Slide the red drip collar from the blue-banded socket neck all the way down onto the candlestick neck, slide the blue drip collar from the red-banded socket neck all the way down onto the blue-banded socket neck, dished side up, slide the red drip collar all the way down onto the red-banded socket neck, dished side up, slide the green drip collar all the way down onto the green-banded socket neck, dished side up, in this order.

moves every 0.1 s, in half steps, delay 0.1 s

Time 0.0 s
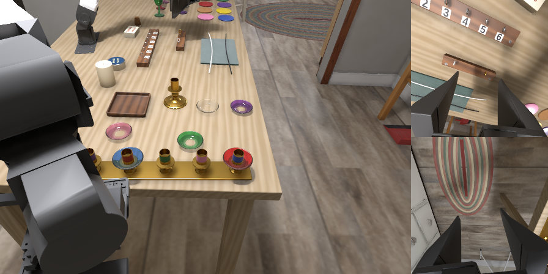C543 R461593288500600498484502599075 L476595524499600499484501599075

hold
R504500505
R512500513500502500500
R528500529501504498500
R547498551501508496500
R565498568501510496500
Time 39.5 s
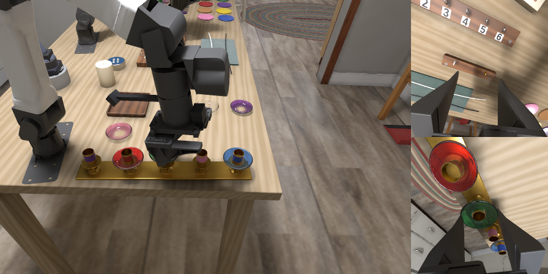C543 R487608350510599499524499597063 L476595524499600499484501599075

R500522500
R498518501
hold
R500508500500500500511
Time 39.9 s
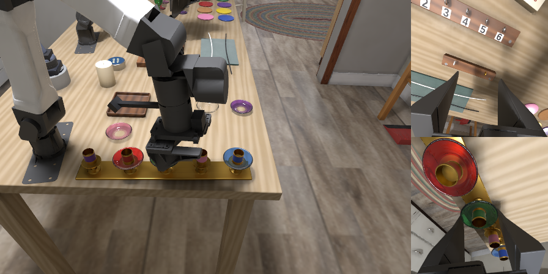C543 R486611350511599499524499597063 L476595524499600499484501599075

R500506500
hold
R498504501501500502500
hold
hold
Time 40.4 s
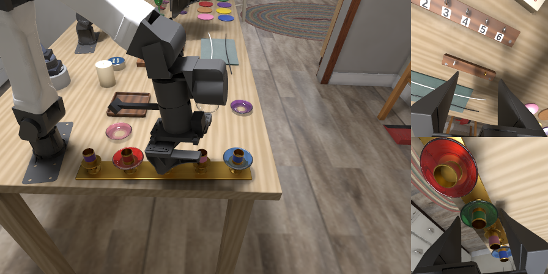C543 R487611350511599499524499597074 L476595525499600499484501599075

hold
R500488500
R501470502500500500500
R501452502
R500438500
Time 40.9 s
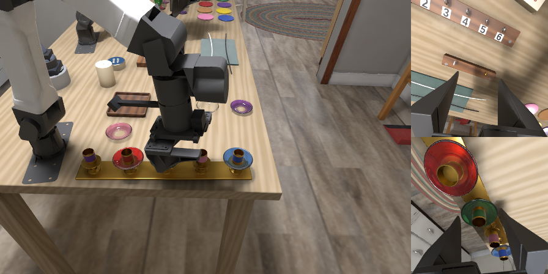C543 R486608350510599499524499597074 L476595524499600499484501599075

R502426499
R503420503
R501424502
R498432501
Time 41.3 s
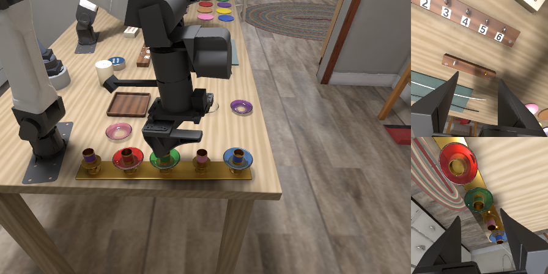C543 R487596350511599499524499597074 L476595524499600499484501599075

R498448501
R500462500
R500476500
hold
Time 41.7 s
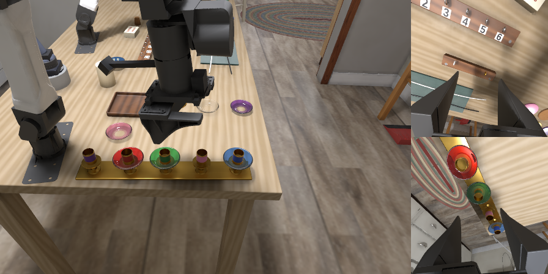C543 R487589350510599499524499597074 L476595524499600499484501599075

hold
hold
hold
hold
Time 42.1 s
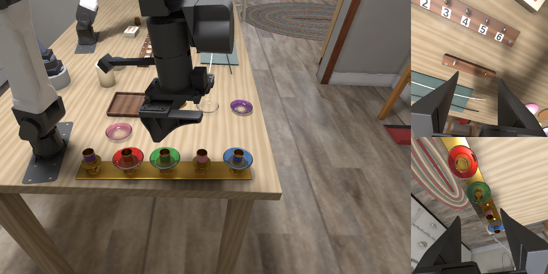C543 R486589350510599499524499597074 L476595525499600499484501599075

hold
hold
hold
hold
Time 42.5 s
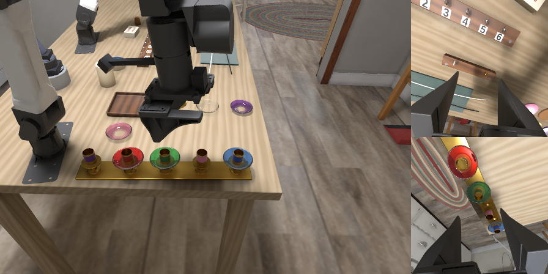C543 R486589350510599499524499597074 L476595525499600499484501599075

done
